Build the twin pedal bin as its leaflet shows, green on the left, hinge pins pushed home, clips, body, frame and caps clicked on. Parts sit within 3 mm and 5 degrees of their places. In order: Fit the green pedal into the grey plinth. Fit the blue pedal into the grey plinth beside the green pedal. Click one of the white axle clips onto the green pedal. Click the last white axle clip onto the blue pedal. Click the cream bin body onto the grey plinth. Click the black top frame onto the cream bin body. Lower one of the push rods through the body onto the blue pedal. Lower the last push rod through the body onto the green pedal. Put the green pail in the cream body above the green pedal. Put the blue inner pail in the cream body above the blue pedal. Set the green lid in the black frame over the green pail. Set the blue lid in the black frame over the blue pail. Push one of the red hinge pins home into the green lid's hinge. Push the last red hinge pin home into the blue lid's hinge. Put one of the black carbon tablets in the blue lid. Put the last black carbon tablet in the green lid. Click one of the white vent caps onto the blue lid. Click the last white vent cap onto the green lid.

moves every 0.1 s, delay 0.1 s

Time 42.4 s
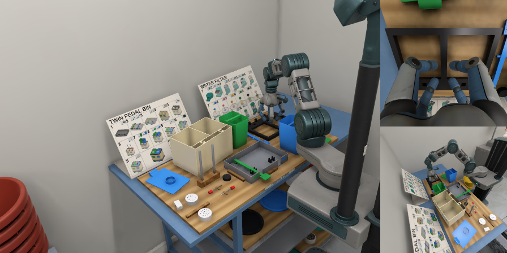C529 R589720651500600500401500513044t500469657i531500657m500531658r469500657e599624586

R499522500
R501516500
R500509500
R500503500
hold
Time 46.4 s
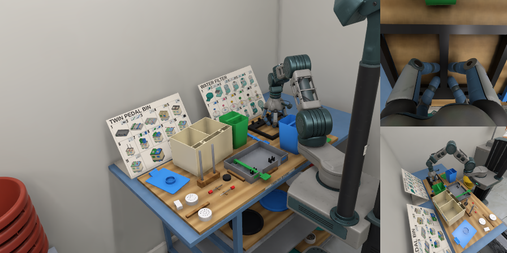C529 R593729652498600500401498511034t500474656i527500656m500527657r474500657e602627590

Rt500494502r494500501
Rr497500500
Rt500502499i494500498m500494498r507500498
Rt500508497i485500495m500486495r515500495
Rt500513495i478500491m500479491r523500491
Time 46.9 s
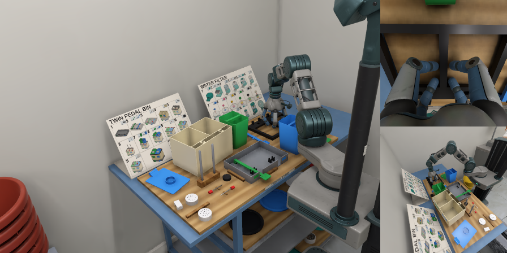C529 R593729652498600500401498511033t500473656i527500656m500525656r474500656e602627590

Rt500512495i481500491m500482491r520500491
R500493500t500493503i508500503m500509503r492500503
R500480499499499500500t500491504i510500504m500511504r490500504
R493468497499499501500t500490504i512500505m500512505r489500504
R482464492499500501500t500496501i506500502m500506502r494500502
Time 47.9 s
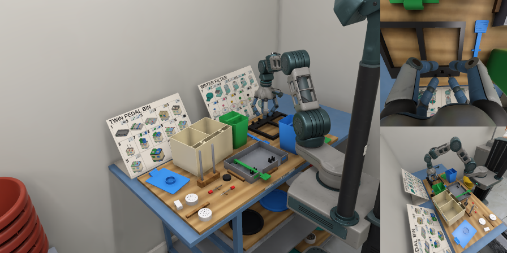C529 R574706643495600498401495510041t500470657i530500658m500530658r470500658e595619578

R458473481498500502500
R458477481
R459482482498500502500
R467500485498499502500
R483527493498499502500
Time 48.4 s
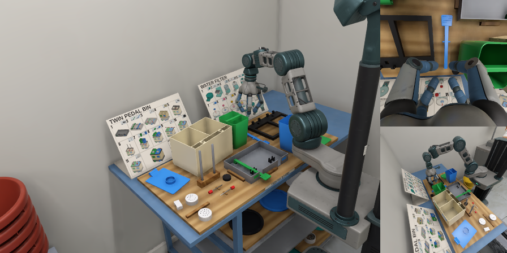C529 R553697633493600495401493510041t500470657i530500658m500530658r470500658e587617572

R496545498499500502500
R500548500499500502500
R501540500
R501530500500500501500
R501519500500500501500
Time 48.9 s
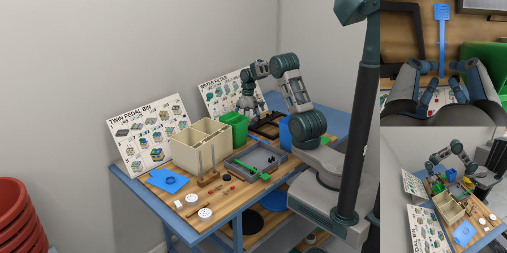C529 R552716633490599493401491510041t500470657i530500658m500530658r470500658e585621577

R501508500
hold
hold
R500500500
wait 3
R500510500
R500520501500501500500
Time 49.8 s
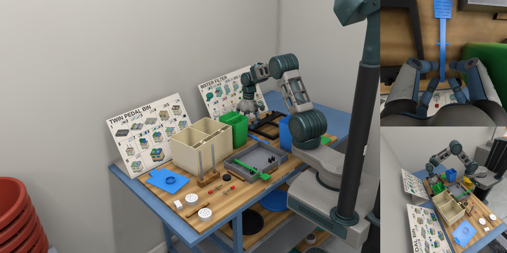C529 R552720633490599493401490510041t500470657i530500658m500530658r470500658e585622579

R500523500
R500517500
R500509500
hold
hold
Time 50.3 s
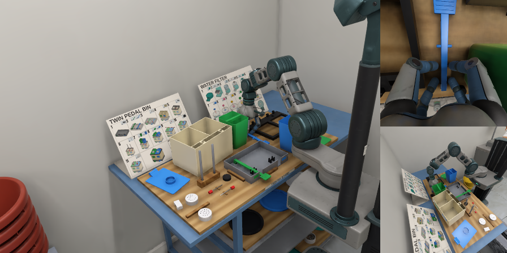C529 R552728633490599493401491511041t500470657i530500658m500530658r470500658e584625582

Rt500505500i494500500m500494500r505500500
R500500500
Rm500494500r505500500
Rt500505500i494500500m500494500r505500500
Rt500505500i494500500m500494500r505500500
Rt500505500i494500500m500494500r505500500
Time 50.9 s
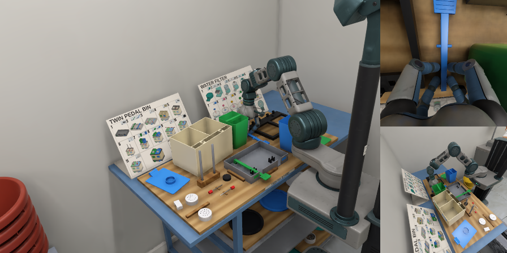C529 R552728633490599493401490511029t500476657i524500658m500523658r475500658e584625582

Rt500502500i499500500r501500500
Rt500507497i488500494m500488494r511500495
Rt500514493i477500487m500478487r522500488
Rt500519489i470500481m500470481r530500482
Ri472500483
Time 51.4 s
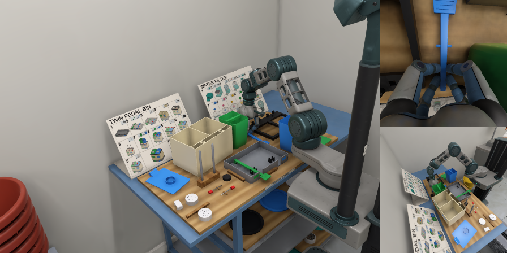C529 R552728633490599493401490511020t500480657i519500657m500518657r479500657e584625582

Rm500473483
hold
hold
R500489500
R500477500
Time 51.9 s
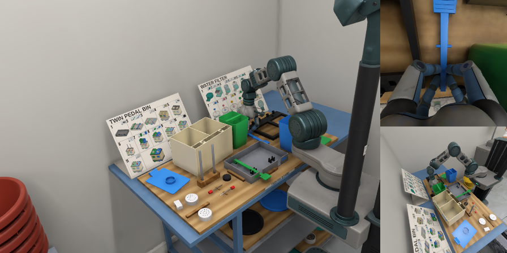C529 R552727633490599493401490511018t500481656i518500656m500518657r480500657e584625581

R500463500499500500500
R500455500
R500448500499500499500
R501445498
R502446490499499499500
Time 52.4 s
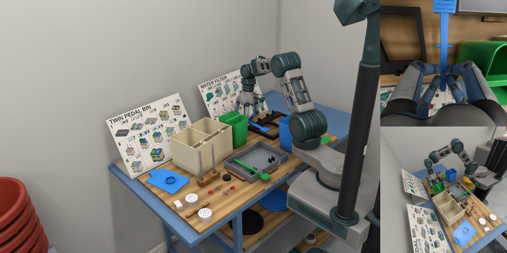C529 R552703632490599493401491511018t500481656i518500656m500518657r480500657e587618575

R504450481
R506460467498500499500
R508471455498500499500e506480460
R508484447
R508493443498499499500
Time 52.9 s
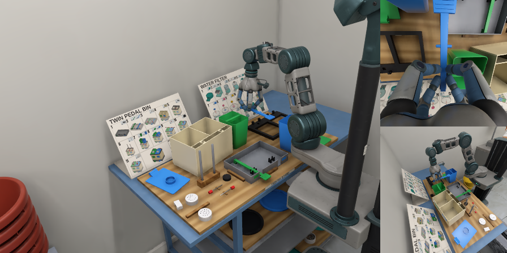C529 R555685618491599492401492511018t500481656i518500656m500518657r480500657e591611562

R510499442
R510505445
R508521452498500499500
R506538462
R505548469498499498500i474499484m499473483r528499483
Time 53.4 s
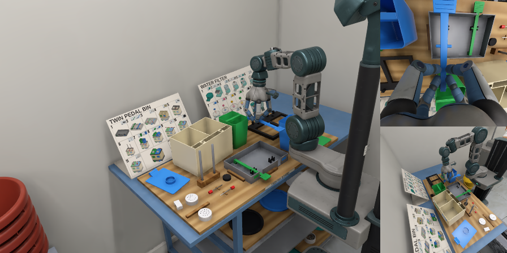C529 R560690591492599491401493510018t500481656i518500656m500518657r480500657e596605537

R505549473
R504547477
R503543483
R502535490499500499500
R501526495
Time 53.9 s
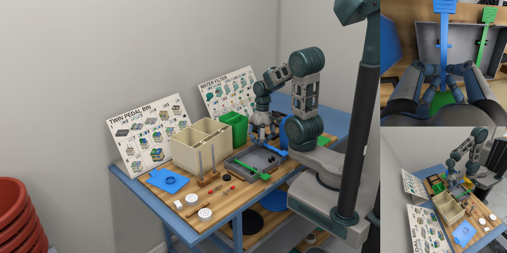C529 R562716579494599488401495510018t500481656i518500656m500518657r480500657e594605538

R500514499
hold
R500500500
hold
hold
hold
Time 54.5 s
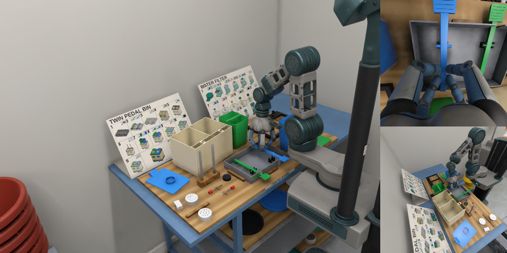C529 R563720578494599488401496510018t500481656i518500656m500518657r480500657e592605541

hold
R500503500501500500500
R500507500502500500500
R500509499i474499485m499473483r528499483
R500509500
R500508500i474499485m499473483r528499483
R500508500i474499485m499473483r528499483
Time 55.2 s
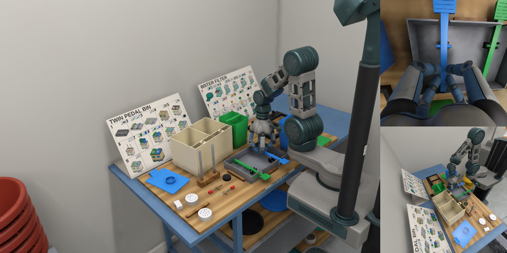C529 R562723578494599490401495509018t500481656i518500657m500518657r480500657e591606542

R500508500i474499485m499473483r528499483
R500508500i474499485m499473483r528499483
R500505500t500516491i474499485m499473483r528499483
Ri474499485m499473483r528499483
Ri474499485m499473483r528499483
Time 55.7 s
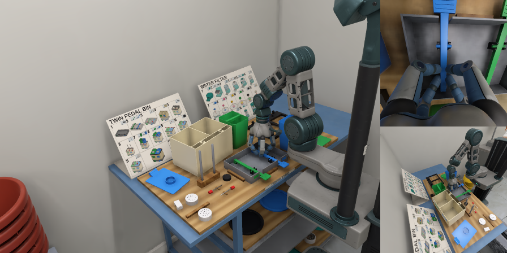C529 R562727579494599490401495510018t500481656i518500656m500518657r480500657e589606546

Ri474499485m499473483r528499483
Ri474499485m499473483r528499483
Rt500508496i487499493m499486492r515499492
Rt500500501i501500500m500501500r501500500
Rt500498500i502500500m500502500r498500500
Rt500497500i503500500m500503500r497500500
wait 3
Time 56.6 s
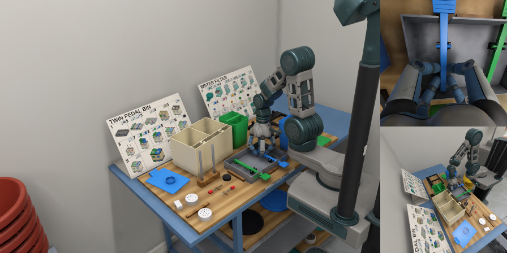C529 R562727578494599490401495510026t500477656i522500657m500522657r476500657e589606546

hold
hold
hold
R500486499
R498473495t500494500i506500500m500508500r494500500
R492471480501501499500t500489500i511500500m500512500r490500500
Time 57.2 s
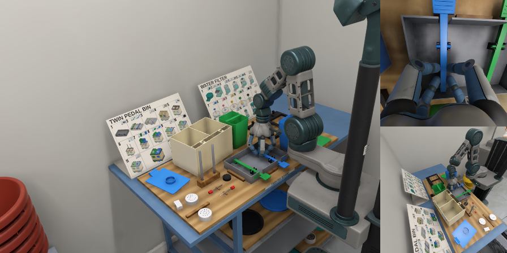C529 R562723578494599490401495510026t500477656i522500657m500522657r476500657e592605541

R485480465501502499500t500491501r490500500e499498453
R483489463501502499500t500494501m500507500r494500500e484500451
R485494468i504500500e478500458
R488497473500501499500e481500466
R487498472500502499500e486500469
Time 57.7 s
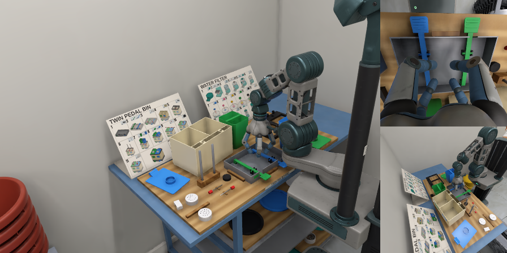C529 R556715563495600492401496512049t500466657i534500657m500534657r466500657e587605518

R480497464500502499500e488500465
R473495455501503499500e489500461
R468495453501503499500e490499462
R466496454501503499500e489499467
R463498456501503499500e487500473
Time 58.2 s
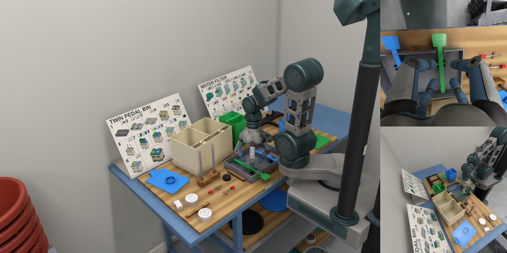C529 R544713542496600494402497517049t500466657i534500657m500534657r466500657e581605500

R460499458501503499500e487501480
R458501461501503499500
R456503464501503500500
R454504466501503500500
R452504469501503500500
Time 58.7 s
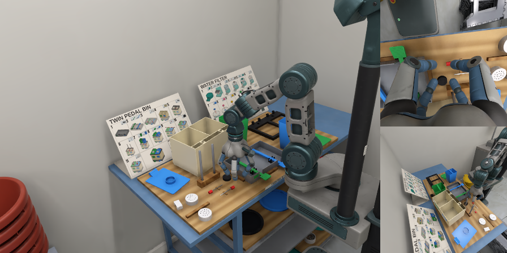C529 R525714523498600496403499523049t500466657i534500657m500534657r466500657e575606494

R450504472500503500500
R449504475500503500500
R448505479501503500500
R446505481501503500500
R445504484501503501500
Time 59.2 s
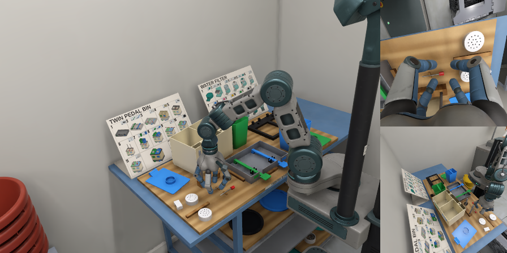C529 R496716507500600498404501529049t500466657i534500657m500534657r466500657e553613493

R445504488501503501500
R448505491501503501500
R454506494
R464506497500501501500
R475506499500501501500
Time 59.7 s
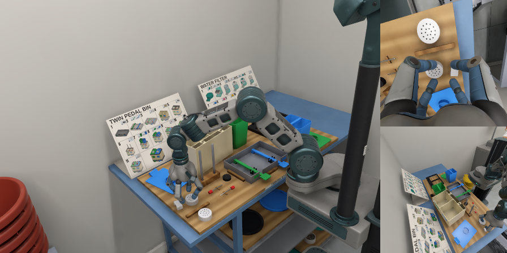C529 R470719500501600500406501533049t500466657i534500657m500534657r466500657e535625493

R487504501
R496502501
hold
hold
hold
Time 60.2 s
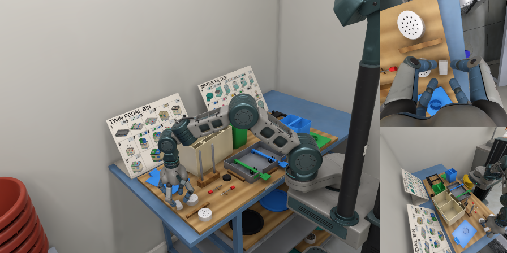C529 R466720500500600500406500534049t500466657i534500657m500534657r466500657e532628494

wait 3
R500501501
R501510501501500500500
R501520501e495508496
R501521500
R500516500
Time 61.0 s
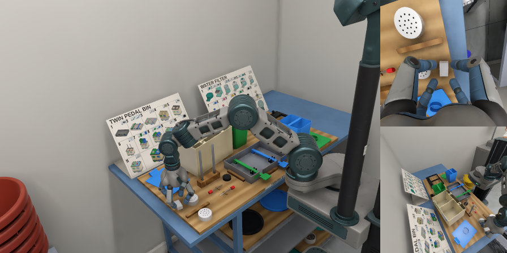C529 R466726501500600500406500534049t500466657i534500657m500534657r466500657e531630493

R501509500
hold
hold
Rt500505500i496500500m500495500r504500500
hold
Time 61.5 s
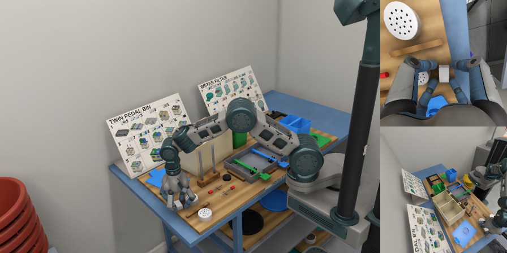C529 R466729500500600501406500534049t500466657i534500657m500534657r466500657e530631493

Rt500505500
Rt500505500i496500500m500495500r504500500
Rt500505500m500495500r504500500
Rt500505500i496500500m500495500
Rt500504498i495500498m500494497r505500498
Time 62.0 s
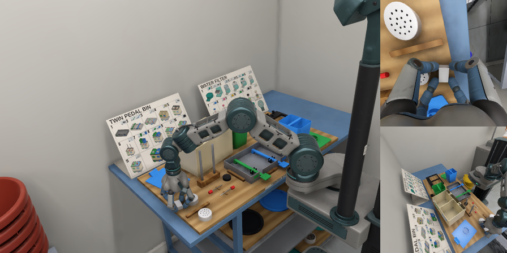C529 R466729500500600501406500534036t500473658i530500657m500528658r471500657e530631493

Rt500513494i481500492m500481491r519500492
Rt500521489i469500483m500468482r531500483
Rt500523488i466500480m500466479r534500480
Rt500522488
Ri468500481
hold
Rt500521489
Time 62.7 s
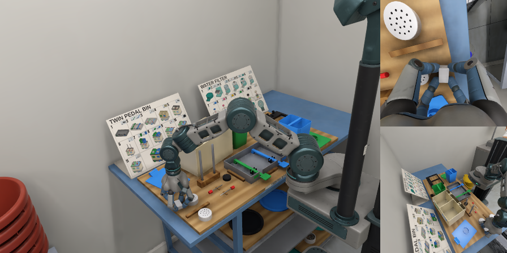C529 R466729500500600501406500534029t500476656i526500656m500525656r475500656e530631493

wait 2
R500490500
R502480501500501500500
R511472502500504500500
R524473503500509499500
R536481505500514500500
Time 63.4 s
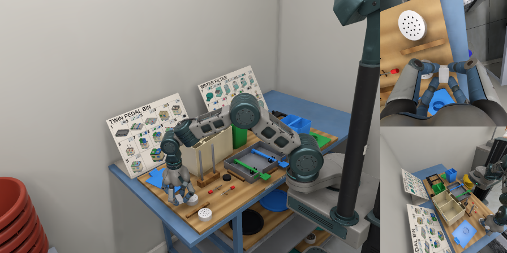C529 R470719501500600501408500540029t500476656i526500656m500525656r475500656e536624492

R545490507500517500500
R549495510499518499500
R548496512499519499500
R547497514500519499500
R546497516500519499500
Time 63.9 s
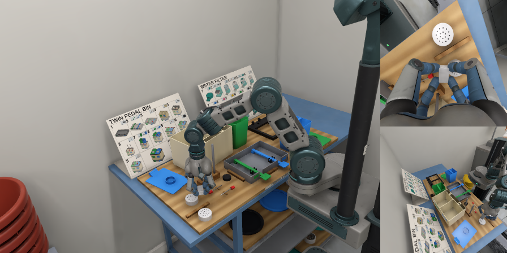C529 R494716507499600500426500567029t500476656i526500656m500525656r475500656e554612491

R545496518500519499500e530489496
R544496520500519499500
R543496521500519499500
R541497524500519499500
R540497526500519499500
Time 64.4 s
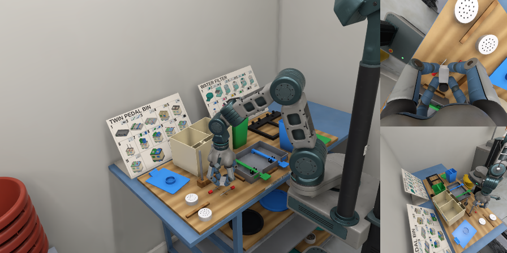C529 R517714518499600500453500588029t500476656i526500656m500525656r475500656e569607491

R539497527500519499500
R539497529500519499500
R538497531500518499500
R537498533500518499500
R535501534500519499500
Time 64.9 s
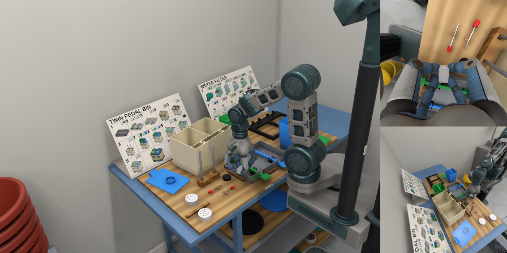C529 R535713532500600500482500598029t500476656i526500656m500525656r475500656e577605491

R531506533500517499500
R527512529500515499500
R518516521500510499500
R510517512500506499500
R504511505
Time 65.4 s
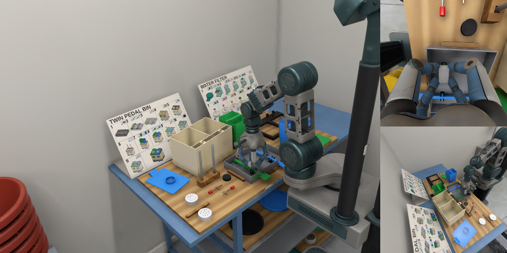C529 R548719546501600499508501600029t500476656i526500656m500525656r475500656e576606501

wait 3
R500500500
hold
hold
R500504500500499502500
R500508499
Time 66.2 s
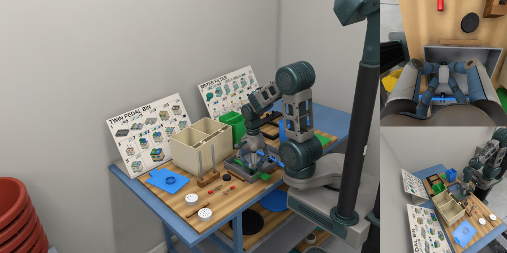C529 R548720547501600499508501600029t500476656i526500656m500525656r475500656e575606502

R501510500500499502500e497503503
R501509500e496504502
R501505499
hold
hold
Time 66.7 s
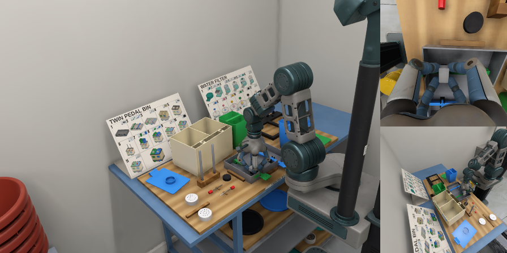C529 R549724546498600499507501600029t500476656i526500656m500524656r475500656e574607503

hold
hold
R500503500
R500505500
R500506500
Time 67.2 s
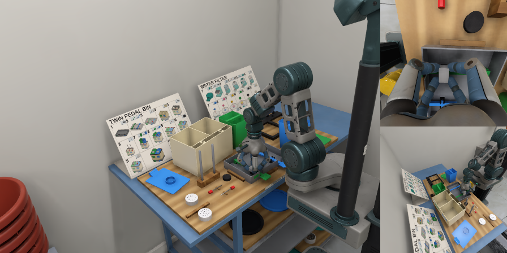C529 R549725546498600499507501600029t500476656i526500656m500525656r475500656e574607504

R500507500
R500507500
R500507500
R500510500t500520490
R500511500t500521488e496506506
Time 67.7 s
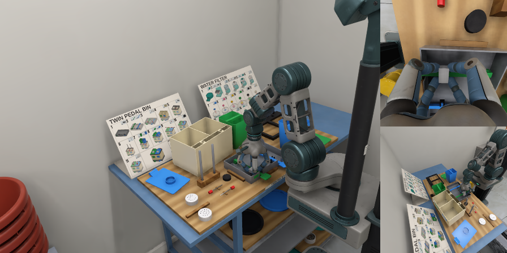C529 R549727546498600500507500600029t500476656i526500656m500524656r475500656e573607505

R500511500e496507506
R500510500
R500506500
R500502500
R500498500
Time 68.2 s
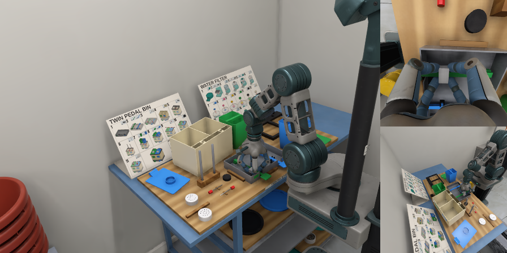C529 R549727546498600500507500600029t500476655i526500656m500524656r475500656e573608504

R500495500
R500495500
hold
hold
hold
hold
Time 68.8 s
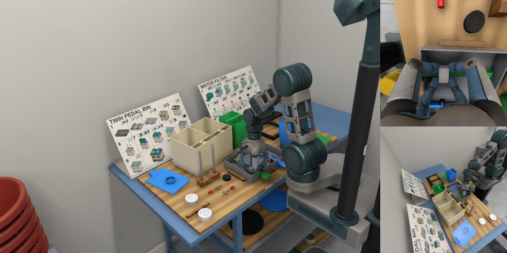C529 R549725546498600500507501600029t500476655i526500656m500524656r475500656e574608503

R500501500
R500503500t500516492i475500487m500474486r524500487
R500503500t500506498i491500497m500491497r509500497
Rt500499500i501500500m500501500r499500500
Rt500497500i503500500m500503500r497500500
Rt500497499i503500499m500503499r497500499
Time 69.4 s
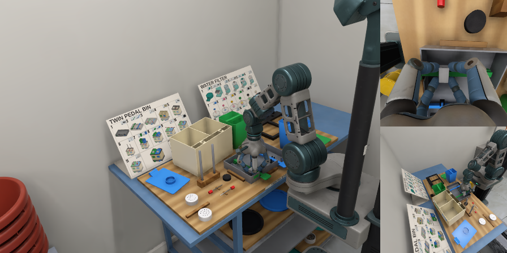C529 R548726546498600500507501600036t500473656i529500656m500528656r471500656e573608504

hold
Rr499500500
Rm500501500
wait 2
R500486500
R500472502t500499500i501500500m500501500r499500500
R497462508500501500500i500500501
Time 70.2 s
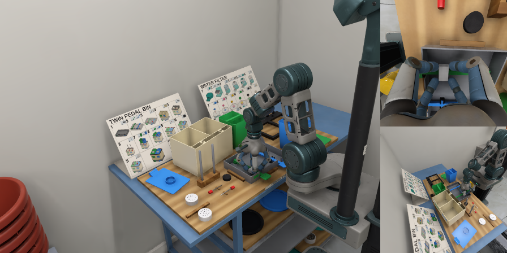C529 R548721547498600500507501600039t500472655i530500656m500529656r470500656e575607500

R494459517500503499500t500497502i502500501m500503501r498500501
R489460528499505499500t500496502i502500501m500504501r497500501
R486463535499507500500t500496502i503500501r497500501
R485465539500507500500t500497501m500503501r497500501
R485465540500507499500
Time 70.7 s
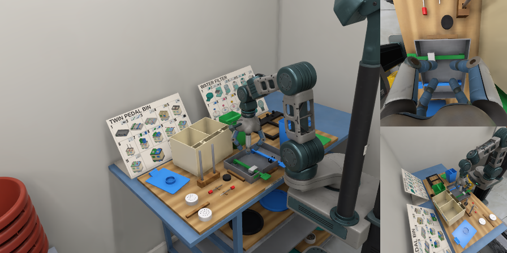C529 R543701560499600500516501599047t500467657i533500657m500533657r467500657e575606503

R484465540500507499500
R484467541500508500500t500499500
R483472543500508500500m500501500
R482479545500508500500
R480489549500509500500
